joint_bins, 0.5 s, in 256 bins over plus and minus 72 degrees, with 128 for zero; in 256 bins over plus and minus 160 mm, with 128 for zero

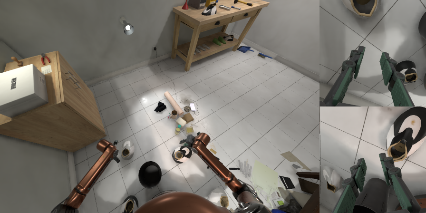R joints 13 33 -8 122 36 -83 69, 555 -290 303, 22 26 -94, -64 -69 -34, 32. L joints 46 46 -38 97 52 -95 -8, 611 303 265, -19 5 -98, -78 -62 12, 36. Torso joints 29. Head -17 57. Camera 395 -21 1280, 51 -16 -84, -30 -95 0

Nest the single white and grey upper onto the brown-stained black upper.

134 135 138 135 141 115 132 58 138 124 113 117 125 128 99 67 128 128 128
